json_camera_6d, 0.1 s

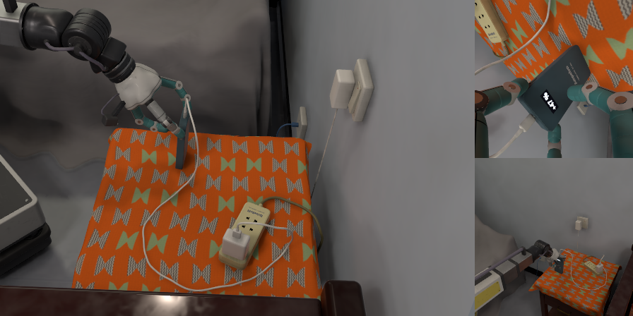R -131 -73 1013, 55 60 58, -32 -49 81, 60, tips 0 -42 147, 23 13 143, -39 23 147. Camera 1382, 6 -67 -74
{"arm": {"position": [-0.131, -0.073, 1.013], "rotation": [-0.769, 0.635, 0.079, -0.322, -0.490, 0.810], "gripper": 0.060, "thumb": [0.000, -0.042, 0.147], "index": [0.023, 0.013, 0.143], "middle": [-0.039, 0.023, 0.147]}}

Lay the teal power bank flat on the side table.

{"arm": {"position": [-0.124, -0.072, 1.013], "rotation": [-0.767, 0.636, 0.081, -0.321, -0.490, 0.810], "gripper": 0.045, "thumb": [0.000, -0.030, 0.144], "index": [0.023, 0.013, 0.143], "middle": [-0.027, 0.006, 0.143]}}
